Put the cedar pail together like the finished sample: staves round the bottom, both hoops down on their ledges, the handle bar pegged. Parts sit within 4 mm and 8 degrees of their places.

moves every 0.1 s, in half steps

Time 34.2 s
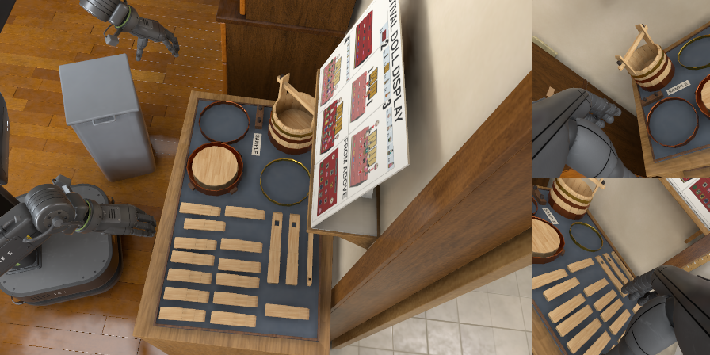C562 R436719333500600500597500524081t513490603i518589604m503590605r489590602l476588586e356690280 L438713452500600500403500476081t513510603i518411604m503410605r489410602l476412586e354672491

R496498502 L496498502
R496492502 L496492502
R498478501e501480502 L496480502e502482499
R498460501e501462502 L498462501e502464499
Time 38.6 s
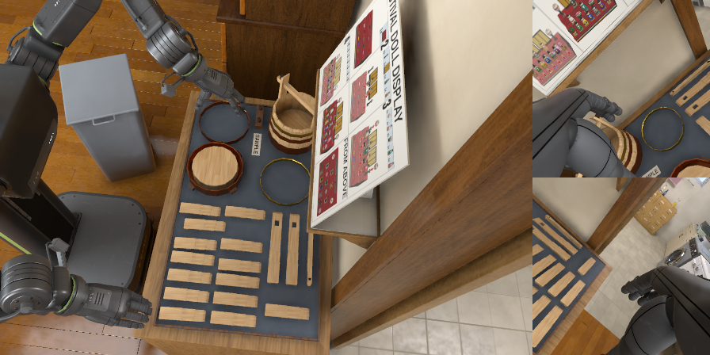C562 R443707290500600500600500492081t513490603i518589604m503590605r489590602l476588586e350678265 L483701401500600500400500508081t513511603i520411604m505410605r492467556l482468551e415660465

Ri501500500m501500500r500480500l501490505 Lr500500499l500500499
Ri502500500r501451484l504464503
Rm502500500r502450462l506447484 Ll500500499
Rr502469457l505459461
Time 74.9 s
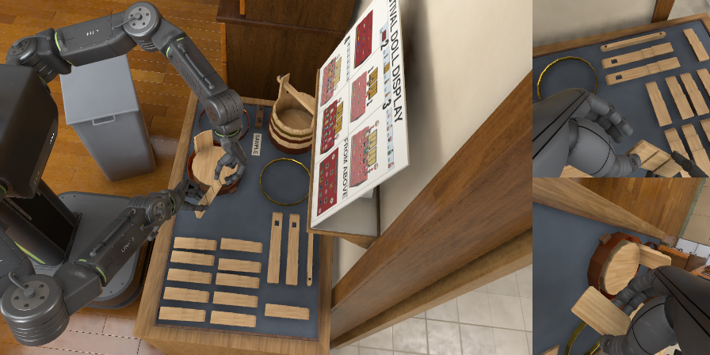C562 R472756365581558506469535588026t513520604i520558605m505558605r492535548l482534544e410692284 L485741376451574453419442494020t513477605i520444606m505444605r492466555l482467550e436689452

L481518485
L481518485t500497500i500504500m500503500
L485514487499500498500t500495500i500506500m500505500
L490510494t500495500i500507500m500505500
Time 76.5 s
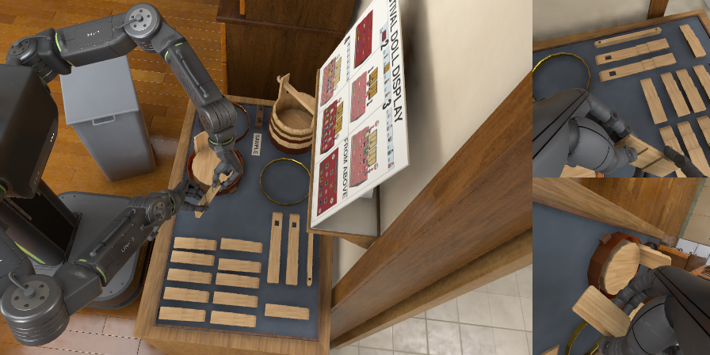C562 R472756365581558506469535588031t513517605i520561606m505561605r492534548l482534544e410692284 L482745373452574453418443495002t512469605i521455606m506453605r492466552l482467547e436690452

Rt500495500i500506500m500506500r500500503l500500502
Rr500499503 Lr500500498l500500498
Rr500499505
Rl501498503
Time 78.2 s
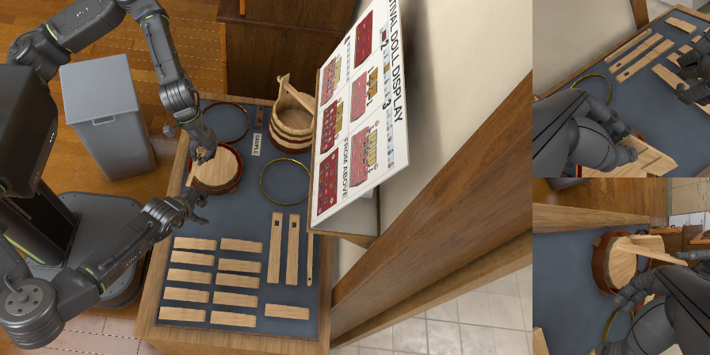C562 R475756357556582496482517597042t513512605i520567606m505566605r492534556l482533550e409694283 L466745394474595482405478520002t513469605i521455606m505453605r491465547l482465543e424679474

R599556457521542559500 L420506596523548453500
R591562459519538555500 L439512584521542461500e442522589
R579572465517534547500 L462520572516532470500e455542576
R556590474512524534500 L493530557511520481500e474548555
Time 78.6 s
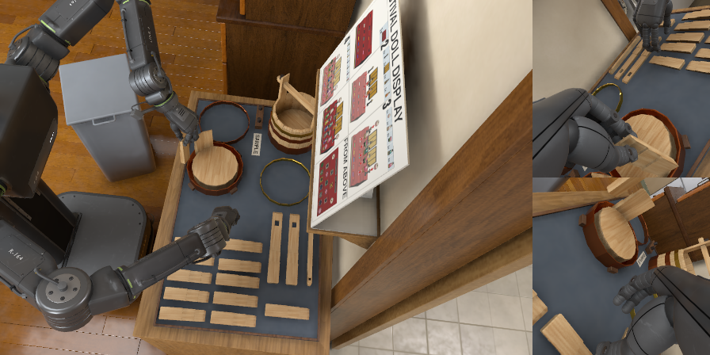C562 R490767350526597497501503600042t513512605i520567606m505566605r492534556l482533550e419706292 L457747409496600497409497541002t513469605i521455606m505453605r491465547l482465543e414681489

R535600485508516521500 L512534543e487550538
R515578490503508510500 L516526528503504496500
R504544496
Lt504486495i497509497r500499500
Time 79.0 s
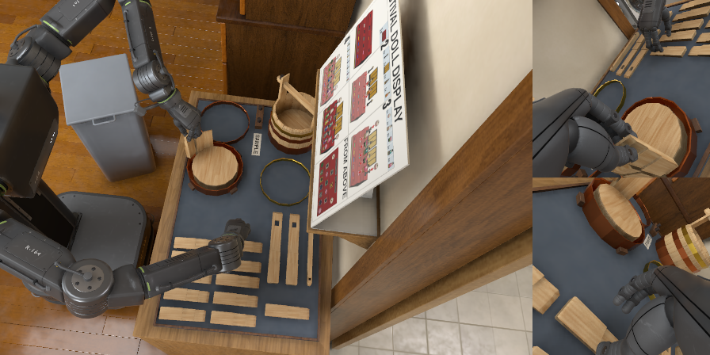C562 R495780348516599499507500600042t513512605i520567606m505566605r492534556l482533550e422716299 L459752415500600500411500545002t513469605i521455606m505453605r491465547l482465543e412687494

hold
hold
hold
hold
hold
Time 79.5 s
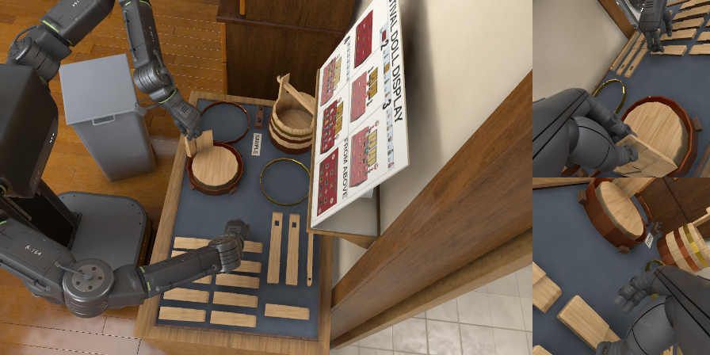C562 R495781348516599498508500600042t513512605i520567606m505566605r492534556l482533550e422716299 L459752415500600500411500545002t513469605i521455606m505454605r491464547l482465543e412687494

L498498496
hold
hold
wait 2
R497500499 L498500501499498498500
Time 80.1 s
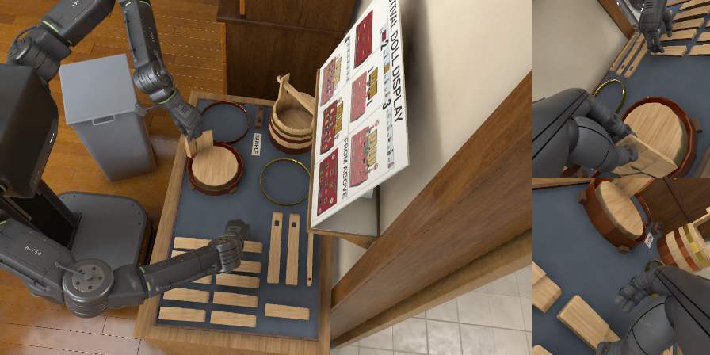C562 R495780348516599498508500600042t513512605i520567606m505566605r492534556l482533550e422716299 L459752415500600500411500545002t513469605i521455606m505454605r491464547l482465543e412687494

R497504499 L500502504497494499500
R499510498501500502500 L502506508496492500500
R499512498 L502508508496490500500
R499514498 L502508508496490500500
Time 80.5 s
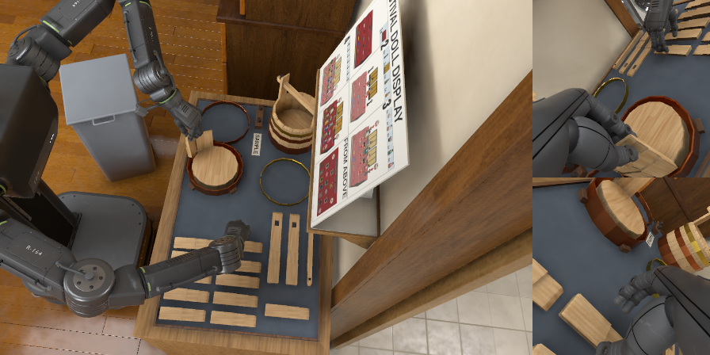C562 R495782348516599499508500600042t513512605i520567606m505566605r492534556l482533550e422717299 L459753415500600498409501542002t513469605i521455606m505454605r491464547l482465543e412688495

R497512499 L501508506
R497512499 L500510504498494501500
R497512499 L501510502
R499510498 L500512500
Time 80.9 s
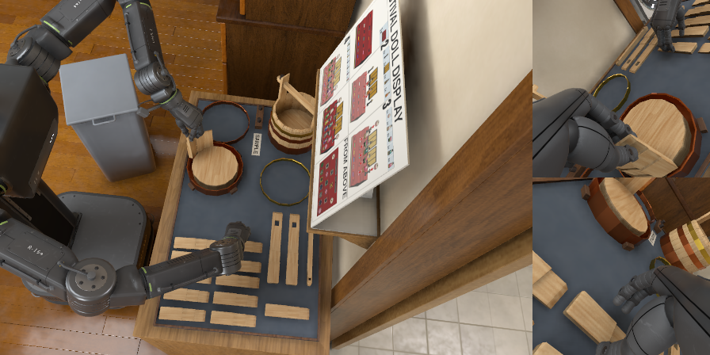C562 R495784347515599499508500600042t513512605i520567606m505566605r492534556l482533550e423718300 L460755416500600497408501538002t513469605i521455606m505454605r491464547l482465543e412690495

L500512500
L498512501
L498512501
L498508501
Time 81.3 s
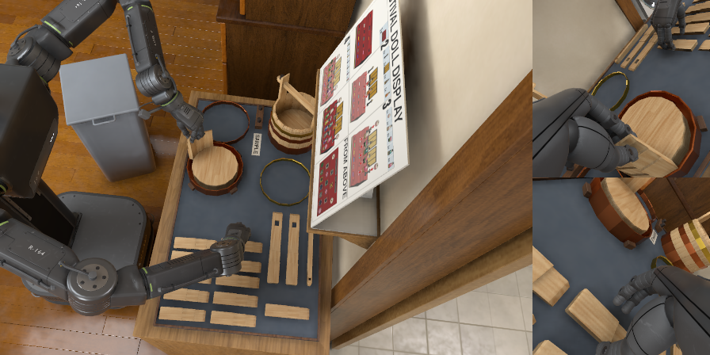C562 R495785347515599499508500600042t513512605i520567606m505566605r492534556l482533550e423719300 L460757416500600497408501538002t513469605i521455606m505454605r491464547l482465543e412691495

hold
L497502499
hold
hold
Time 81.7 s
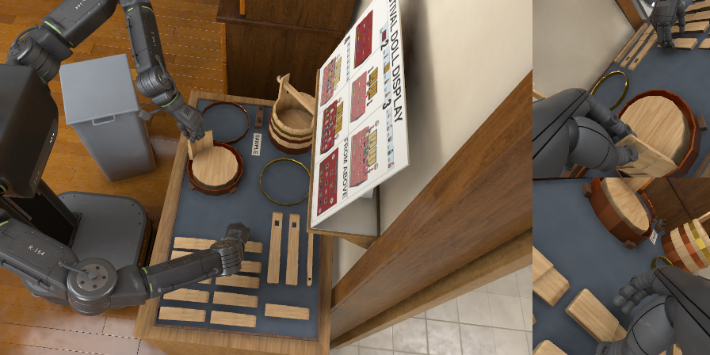C562 R495785347515599499508500600042t513512605i520567606m505566605r492534556l482533550e423719300 L460758416500600497408501538002t513469605i521455606m505454605r491464547l482465543e413691495

hold
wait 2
R497506499 L497508499
R496514500502502499500 L497518499
R496520500 L498526501
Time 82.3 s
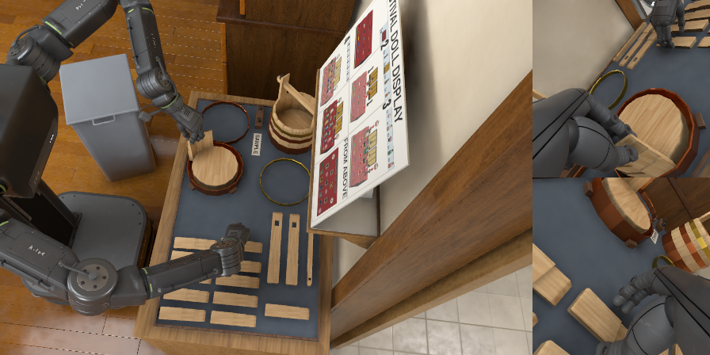C562 R495787347515599499508500600042t513512605i520567606m505566605r492534556l482533550e423720300 L460760416500600497408501538002t513469605i521455606m505454605r491464547l482465543e413692495

R498520501t500503500i499497500m500497500 L498528501500502500500t502489496i498507497m500504498
R498514501t500508500i499491500m500492500 L498522501t501496499i499502499m500501499
R498510501t500502500i500499500m500499500 L497514499t500501500i500499500m500499500
Rt500507499i500497499m500497499r500500499 Lt500501500i500499500m500499500
